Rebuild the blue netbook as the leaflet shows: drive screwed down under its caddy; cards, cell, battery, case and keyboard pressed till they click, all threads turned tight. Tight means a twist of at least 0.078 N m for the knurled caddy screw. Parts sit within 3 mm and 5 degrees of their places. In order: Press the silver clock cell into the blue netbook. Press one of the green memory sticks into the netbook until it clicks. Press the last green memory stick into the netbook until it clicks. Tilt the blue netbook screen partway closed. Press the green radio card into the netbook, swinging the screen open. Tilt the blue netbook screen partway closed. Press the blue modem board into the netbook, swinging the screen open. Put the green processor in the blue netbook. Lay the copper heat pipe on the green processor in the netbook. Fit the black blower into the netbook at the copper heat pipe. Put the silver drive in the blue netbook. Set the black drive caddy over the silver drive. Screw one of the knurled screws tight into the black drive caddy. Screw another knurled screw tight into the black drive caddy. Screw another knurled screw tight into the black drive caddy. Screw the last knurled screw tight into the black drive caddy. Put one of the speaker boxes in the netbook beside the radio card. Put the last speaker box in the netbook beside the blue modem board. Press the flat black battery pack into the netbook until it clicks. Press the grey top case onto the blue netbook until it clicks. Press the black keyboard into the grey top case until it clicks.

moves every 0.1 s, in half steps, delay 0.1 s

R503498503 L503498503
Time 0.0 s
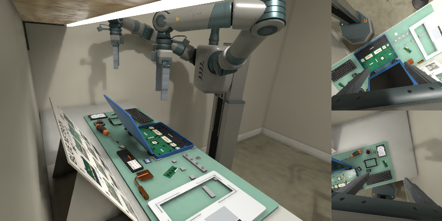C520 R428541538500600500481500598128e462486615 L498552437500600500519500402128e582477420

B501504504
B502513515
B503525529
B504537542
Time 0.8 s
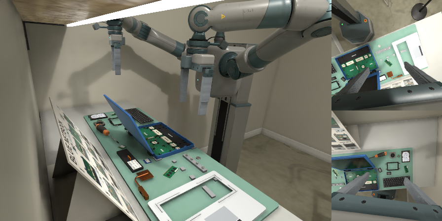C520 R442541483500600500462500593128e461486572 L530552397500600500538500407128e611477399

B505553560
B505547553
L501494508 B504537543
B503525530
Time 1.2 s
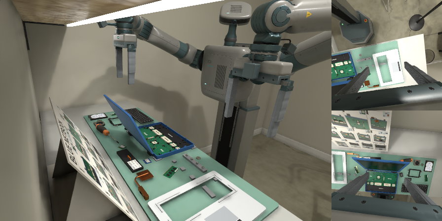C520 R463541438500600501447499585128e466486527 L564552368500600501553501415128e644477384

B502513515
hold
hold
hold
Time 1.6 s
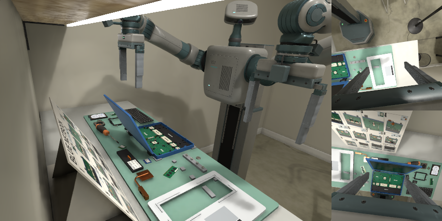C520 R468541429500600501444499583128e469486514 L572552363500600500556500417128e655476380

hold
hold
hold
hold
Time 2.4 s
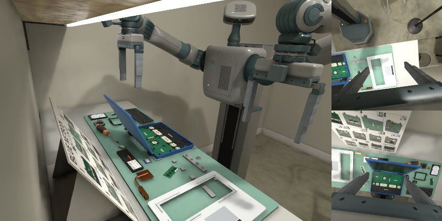C520 R468541429500600500444500583128e470486514 L572552363500600500556500417128e655477380

hold
R501496504 L501496504
R499486504e502492495 L499486504e493488498
R499470504e502476495 L499470504e493470498
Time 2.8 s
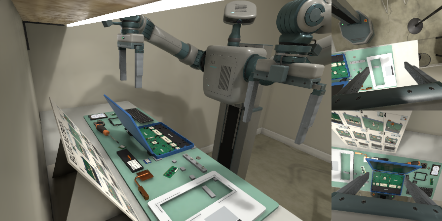C520 R469541429500600501444500583128e470486513 L572552363500600500556500417128e655477380

R501452504e502458495 L501450504e493454498
R501438504e504448492 L501436504e494444500
R501434504e506446492 L501434504e494442500
R501438504e506448492 L501438502e494444500
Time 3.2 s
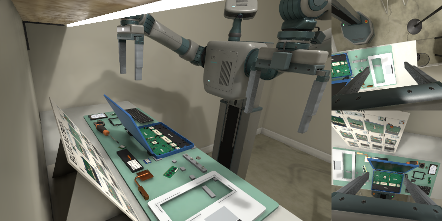C520 R468531429500600500444500583128e470477513 L572542363500600500556500417128e655468380

R501448504e502452493 L501446502e493448498
R501448504e502452495 L501446502e495448498
R501448504e502452495 L501448504e495448498
R501454504e500456494 L501454504e495450498
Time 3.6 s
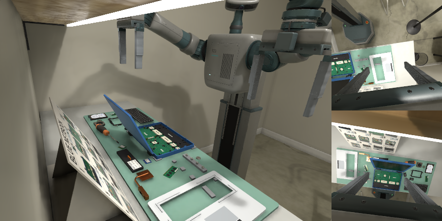C520 R468523429500600501444500583128e470470513 L572534363500600500556500417128e655461380

R501470504e498470494 L501470504e494464496
hold
hold
hold
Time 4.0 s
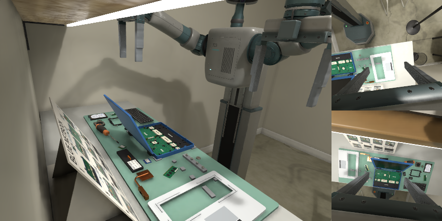C520 R469518429500600500444500583128e470464513 L572530363500600500556500417128e655454380

hold
hold
hold
R499492504 L501490504
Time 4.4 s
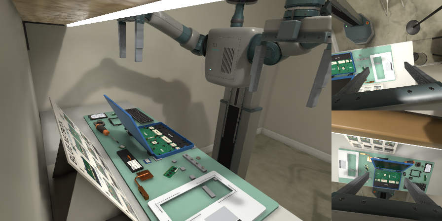C520 R469518429500600500444500583128e470464513 L572530363500600500556500417128e655454380

R499480504e504484492 L501478504e493480498
R501462504e504466492 L501460504e493462498
R501442504e504450492 L501444504e494446500
R501434504e506446492 L501434504e494442500
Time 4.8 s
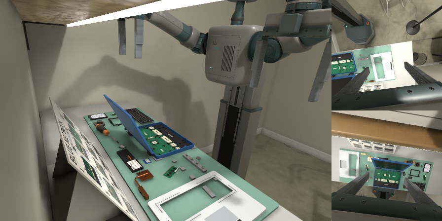C520 R468514429500600501444500583128e470461514 L572526363500600500556500417128e656452380

R501436504e506446492 L501436504e494442500
R501442504e504450492 L501440504e493444498
R501446504e502450493 L501446504e493446498
R499448504e502452493 L501446502e493446498
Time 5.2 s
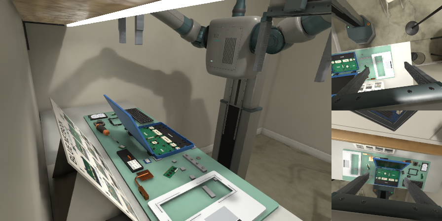C520 R468504429500600500444500583128e470451513 L572515363500600500556500417128e656442380

R501452504e502454495 L501450504e492450496
R501462504e498460494 L501462504e494456494
hold
hold
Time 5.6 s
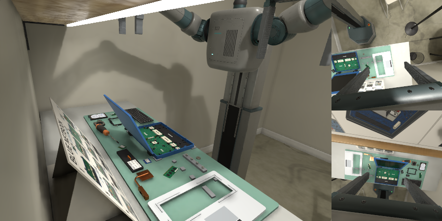C520 R468496429500600500444500583128e470443513 L572507363500600500556500417128e656433380

hold
hold
hold
hold
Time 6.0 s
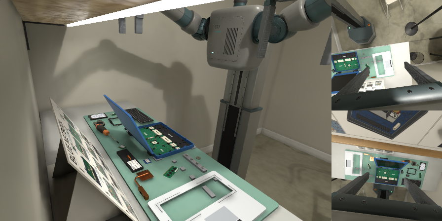C520 R468496429500600501444500583128e469441513 L572507363500600500556500417128e656432380

hold
hold
L505498502
L511502500500498500500
L516506498501496502500
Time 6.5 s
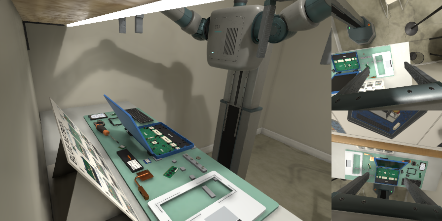C520 R468496429500600500444500583128e469441514 L572507363500600500556500417128e656432380

L523508498e515512501
L529512498503496501500e520514502
L533516497503494501500e522518503
L534520499503492501500e525526499
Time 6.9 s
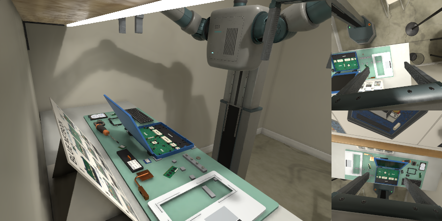C520 R469496429500600501444500583128e469441513 L576509362499600501558501418128e659434380

L535526498503492501500e532532499
L538530499505494502500e534536499
L539536503505494502500e534542499
L537540508507494502500e535548498
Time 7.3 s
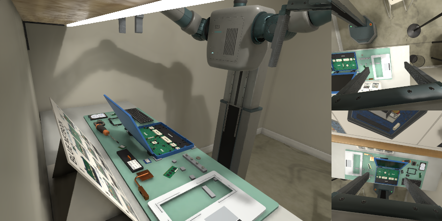C520 R468496429500600500444500583128e470441513 L582514361498600503561504421128e666440380

L534544513507496502500e533554497
L529550517510496503500e530560496
L523556522510498503500e528566494
L516560526510500505500e521570493
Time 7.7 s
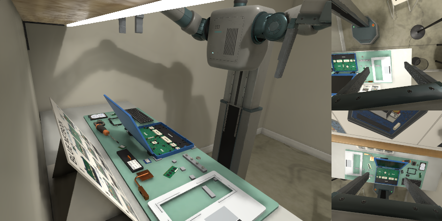C520 R469496429500600500444500583128e470441513 L587522362496600508563509423128e673450380

L510562533510502505500e514574491
L500562536510504505500e513582489
L492564543510506505500e504590486
L481564549510508505500e491596482
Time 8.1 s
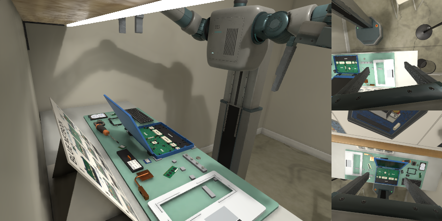C520 R469496429500600500444500583128e470441513 L589533367492599514563516424128e677462379

L473564554510510505500e482598479
L462560560510514505500e473602478
Re504504492 L454556563510518505500e462596477
L447550566508520506500e453590476
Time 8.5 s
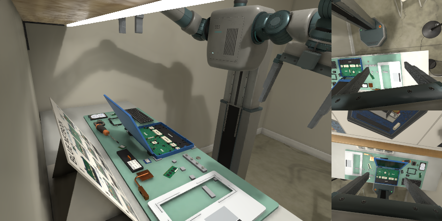C520 R468496429500600500444500583128e470442513 L585544375490597521558522421128e675477376

L440544570506522506500e440580475
L435540574504524505500e431576474
L435534574502526506500e427564475
L432526573500528506500e419556476
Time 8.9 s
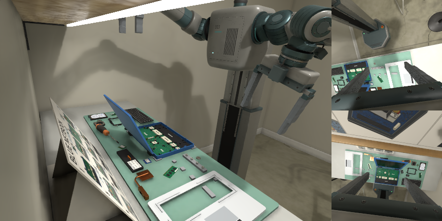C520 R469496429500600501444500583128e469441513 L575553386491596526547528416128e666491372

L434520572499528504500e415544475
L436514571497530503500e408534475
L441510568495530504500e405522478
L444506564493530505500e409516482
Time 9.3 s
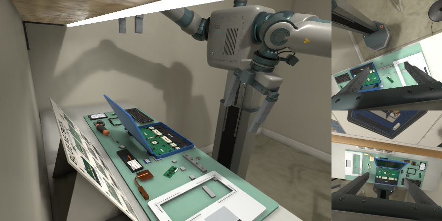C520 R468496429500600501444500583128e470442513 L563557398493596527531528409128e652499368

L447502559491530503500e409506482
L452498555491528503500e410500485
L457496551488528502500e411494487
L462494548488526502500e414486490
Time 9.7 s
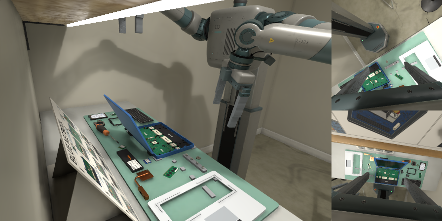C520 R468496429500600501444500583128e470441513 L554558408496597524513524404128e636501365

L466494542485526501500e416482492
L470492536485524501500e420476495
L473492531485524501500e425474497
L477492525485522501500e434472498
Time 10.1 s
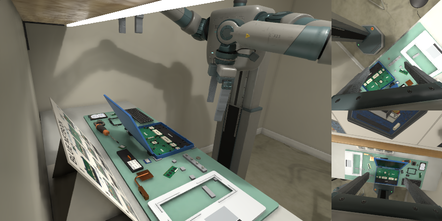C520 R468496429500600501444500583128e470441513 L547558415498599516498516401128e622498363

L482492521485520501500e439470501
L485490518487516500500e449468499
L486490515489514500500e452474502
L489492512489512500500e460474501
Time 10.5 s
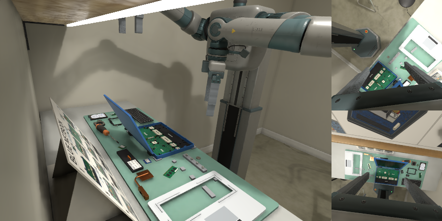C520 R468496429500600501444500583128e470442513 L543556419500600507485507401128e609491363

L491492512492510501500e467478503
L494494508492508501500e473484503
L496494508494506500500e478490504
L498496505496506499500
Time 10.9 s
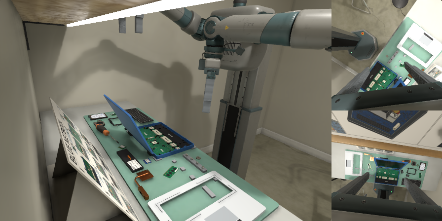C520 R468496429500600501444500583128e470441513 L542556420500600502479502402128e605488363

hold
hold
hold
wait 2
L502496506
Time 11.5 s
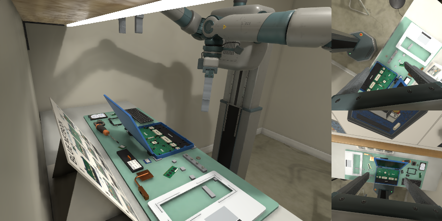C520 R468496429500600501444500583128e469441513 L541555421500600500477500403128e603488363

L501496508
hold
hold
hold
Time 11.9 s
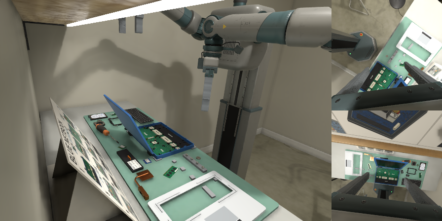C520 R468496429500600500444500583128e469441513 L541555421500600500477500403128e603488363

hold
R501504504e504510494 L501502502e500502500
R501514504e504520494 L501512502e500512500
R501528504e502534495 L501528502e500528500
R499540504e501546496 L501540504e498542501
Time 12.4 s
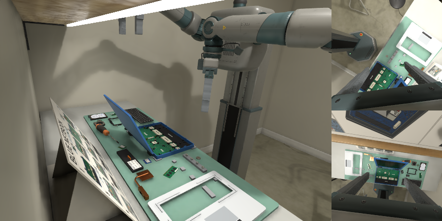C520 R469498429500600500444500583128e470443513 L541557421500600500477500403128e603489363

R499554504e499556496 L501554504e498554501
R499560504e499560496 L501558504e498558501
R501556504e501558496 L501556502e500556500
R501550504e502556495 L501550502e500552500
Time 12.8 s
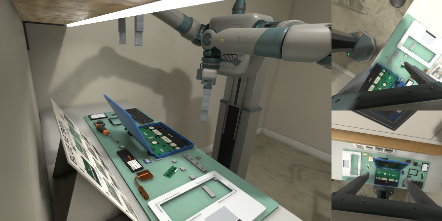C520 R468507429500600500444500583128e469450514 L541566421500600500477500403128e603496363

R502548506e502556495 L501548504e498552501
R502548506e502558495 L501550504e498554501
R501554504e502560493 L499554504e498558501
R501552504e502558493 L499552503e498556501
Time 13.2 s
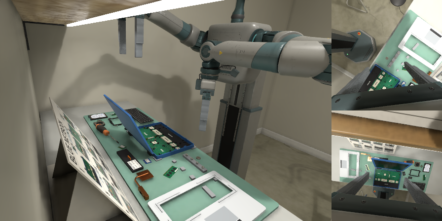C520 R468516429500600500444500583128e469459514 L541575421500600500477500403128e603505363

R501552504e502556493 L499550503e498554501
R501548504e502556495 L501548502e500552500
R501550504e502558495 L501550504e500554500
R501552504e502558495 L501552504e500556500
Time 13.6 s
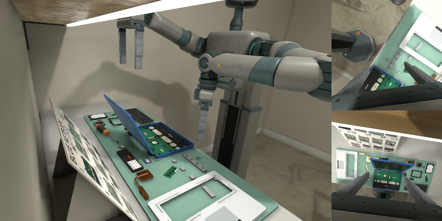C520 R468525429500600500444500583128e469469514 L541585421500600500477500403128e603515363

R501550504e502558493 L501552504e498556501
R501550504e502556493 L501550502e498554501
R501550504e502556493 L501550502e498552501
R501546504e502554495 L501544502e498550501
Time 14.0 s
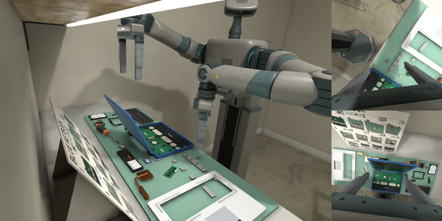C520 R468534429500600501444500583128e469478514 L541594421500600500477500403128e603524363

R501536504e506548494 L501536504e498544501
R501522504e506534494 L501522504e499530503
hold
hold
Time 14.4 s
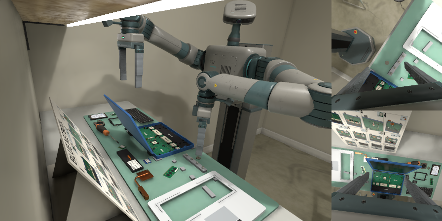C520 R469541429500600501444500583128e470486513 L541600421500600500477500403128e603532363

hold
R499500503
R499500503
hold
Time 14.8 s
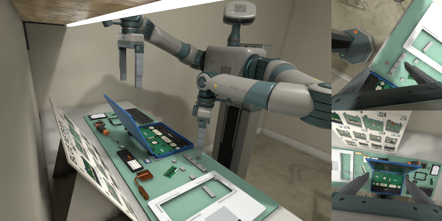C520 R468541429500600500444500583128e470486513 L541600421500600500477500403128e603532363

L501508502500500500460
L501530502498500501460
L500550500498500501460
L499562503500500500460
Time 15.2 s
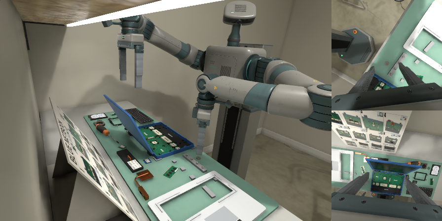C520 R468541429500600500444500583128e470486513 L541604421500600500477500403073e603535363

L499560503500500500460
L501552502500500500482
L501538502
hold
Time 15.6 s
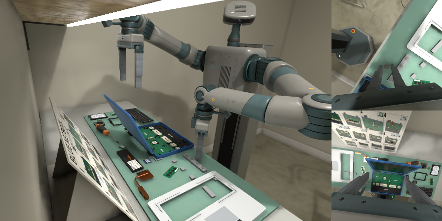C520 R468541429500600500444500583128e470486513 L541613421501600500477500403030e603539364

L501508502
hold
L501504502500500500470
hold
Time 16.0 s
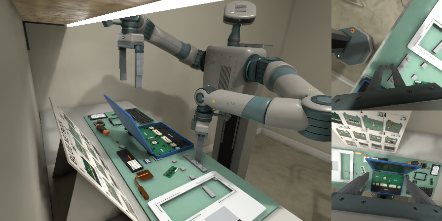C520 R468541429500600500444500583128e470486513 L541614421500600500477500403018e603541364

hold
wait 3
R492510524500498500460 L501482502
R483524548500498500460 L498458505500504500500
R468544583498496501460 L477436519500522500500
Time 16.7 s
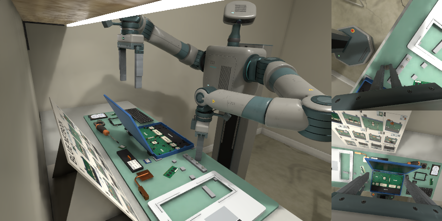C520 R468542431500600501444499583128e469486514 L541613421500600500477500403018e603540364

R459556610497494499500 L450432539498548501500
R451566626499492498500 L416454562498582501500
R448570629501492497500 L395480575498602501500e364484540
R452572627502494499460 L405508568500594500500
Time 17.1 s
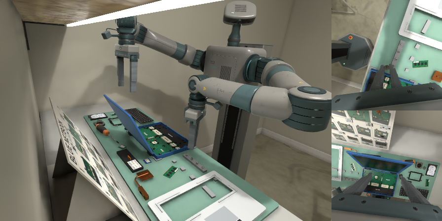C520 R460552449500600499441500581092e459491531 L531604428500600500447500416018e593535366

R452570627502494499460e459540618 L431524550500570500500
R456568626502492499467e467542622 L463522528501540502500
R454566627500492500500e473544622 L486512514
R454570627500492500500e480548617
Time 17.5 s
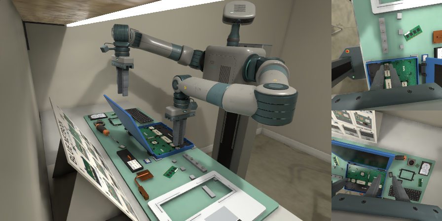C520 R451564470500600500437500578040e451498553 L520607436500600500418500443018e576536372

R452570627502494499500e487550619
R452572627502492499500e495550616
R451570626502492499500e502546612
R451570626500492500500
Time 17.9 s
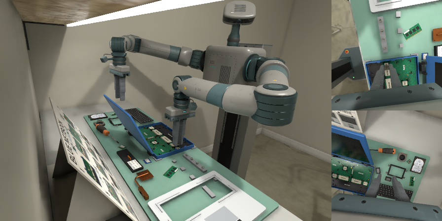C520 R443577492500600500434500575040e448506575 L519607436500600500417500444018e576536372

R452570627500494500500
R451572626500494500500
R453572625500492500500
R455580618e525542589
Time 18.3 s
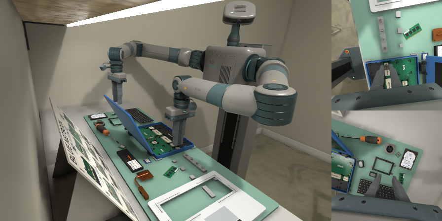C520 R434590514501600499431501572040e450515595 L519607436500600500417500444018e576536372

R459584610503494501500e524538574
R468578583e517532549
R481566555501496502500e513526529
R490540527
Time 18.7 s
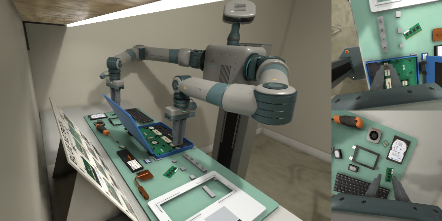C520 R427604532501600500428501570040e454521610 L519607436500600500417500444018e576536372

hold
R501500502
hold
hold
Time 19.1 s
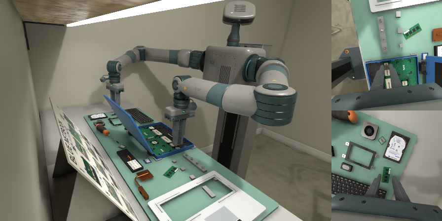C520 R426608534500600500428500569040e455523612 L519607436500600500417500444018e575536372

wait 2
L503500497
R504496499
L503500497
hold
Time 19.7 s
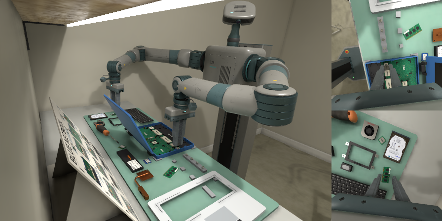C520 R426608534500600500428500569040e455523612 L519607436500600500417500444018e576536372

hold
R503514497 L504508499
R504530494 L504518499
R505540496 L504522499
R503536497 L502520499
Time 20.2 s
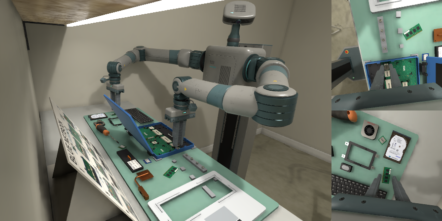C520 R426610533500600500428500569040e455524612 L520609435500600500417500444018e576537372

R502522499
L503504501500500500510
L503500501500500500508
hold
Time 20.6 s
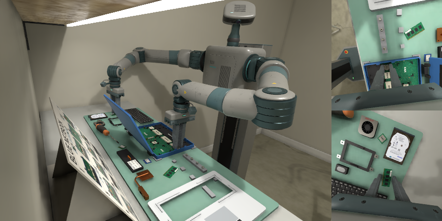C520 R426614533500600500428500569040e455526611 L520611435500600500417500444027e576539372

hold
R503502501500500500460
L502492499
L502486499
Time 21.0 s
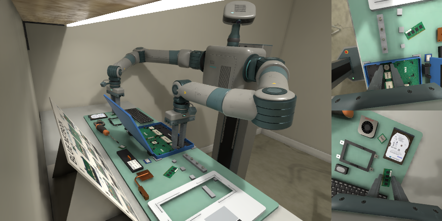C520 R426614533500600500428500569029e455526611 L520612436500600500417500444026e576539372

L502486499
L502490499
hold
hold
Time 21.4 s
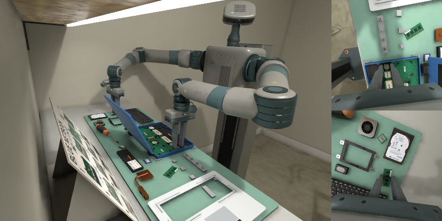C520 R426614533500600500428500569029e455526611 L520610435500600500417500444026e576538372

hold
L502498499500500500474
hold
hold
hold
